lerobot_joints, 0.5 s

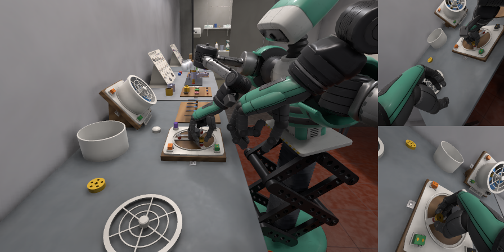R joints 113 6 -96 110 68 -102 122, 419 81 908, 1 1 -100, 94 -34 0, 13, tips 14 34 124, 24 61 125, 6 62 124, -10 42 56, -22 42 51. L joints 109 108 -67 125 116 -80 -13, 365 358 1048, 0 -1 -100, -82 58 0, 24, tips 15 -27 124, 24 -67 125, 6 -66 125, -10 -41 66, -21 -39 60. Torso joints 179. Camera 523 656 1237, -9 -90 -43, -99 11 -1
{"right_j1.pos": 113.3, "right_j2.pos": 6.2, "right_j3.pos": -96.1, "right_j4.pos": 110.2, "right_j5.pos": 67.5, "right_j6.pos": -101.5, "right_j7.pos": 122.1, "right_grip.pos": 14, "right_thumb_x.pos": 14.1, "right_thumb_y.pos": 33.5, "right_thumb_z.pos": 123.6, "right_index_x.pos": 23.9, "right_index_y.pos": 61.4, "right_index_z.pos": 124.7, "right_middle_x.pos": 5.7, "right_middle_y.pos": 61.7, "right_middle_z.pos": 124.4, "right_ring_x.pos": -10.4, "right_ring_y.pos": 42.3, "right_ring_z.pos": 56.0, "right_little_x.pos": -21.9, "right_little_y.pos": 41.7, "right_little_z.pos": 51.1, "left_j1.pos": 109.3, "left_j2.pos": 107.5, "left_j3.pos": -67.1, "left_j4.pos": 124.9, "left_j5.pos": 115.7, "left_j6.pos": -79.6, "left_j7.pos": -13.3, "left_grip.pos": 25, "left_thumb_x.pos": 14.8, "left_thumb_y.pos": -27.4, "left_thumb_z.pos": 124.3, "left_index_x.pos": 24.2, "left_index_y.pos": -66.7, "left_index_z.pos": 125.4, "left_middle_x.pos": 6.2, "left_middle_y.pos": -66.3, "left_middle_z.pos": 125.3, "left_ring_x.pos": -9.9, "left_ring_y.pos": -40.7, "left_ring_z.pos": 65.5, "left_little_x.pos": -21.3, "left_little_y.pos": -39.1, "left_little_z.pos": 60.0, "t1.pos": 179.4}

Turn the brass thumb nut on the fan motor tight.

{"right_j1.pos": 113.2, "right_j2.pos": 6.1, "right_j3.pos": -96.1, "right_j4.pos": 109.8, "right_j5.pos": 67.8, "right_j6.pos": -101.7, "right_j7.pos": 121.7, "right_grip.pos": 16, "right_thumb_x.pos": 14.8, "right_thumb_y.pos": 32.8, "right_thumb_z.pos": 123.5, "right_index_x.pos": 23.9, "right_index_y.pos": 63.7, "right_index_z.pos": 124.8, "right_middle_x.pos": 5.7, "right_middle_y.pos": 63.6, "right_middle_z.pos": 124.5, "right_ring_x.pos": -10.1, "right_ring_y.pos": 42.3, "right_ring_z.pos": 55.8, "right_little_x.pos": -21.3, "right_little_y.pos": 40.9, "right_little_z.pos": 51.4, "left_j1.pos": 109.3, "left_j2.pos": 107.5, "left_j3.pos": -67.1, "left_j4.pos": 124.9, "left_j5.pos": 115.7, "left_j6.pos": -79.6, "left_j7.pos": -13.3, "left_grip.pos": 25, "left_thumb_x.pos": 14.9, "left_thumb_y.pos": -26.8, "left_thumb_z.pos": 124.3, "left_index_x.pos": 24.2, "left_index_y.pos": -66.8, "left_index_z.pos": 125.4, "left_middle_x.pos": 6.1, "left_middle_y.pos": -66.7, "left_middle_z.pos": 125.3, "left_ring_x.pos": -10.0, "left_ring_y.pos": -40.7, "left_ring_z.pos": 65.6, "left_little_x.pos": -21.3, "left_little_y.pos": -39.4, "left_little_z.pos": 59.7, "t1.pos": 179.4}
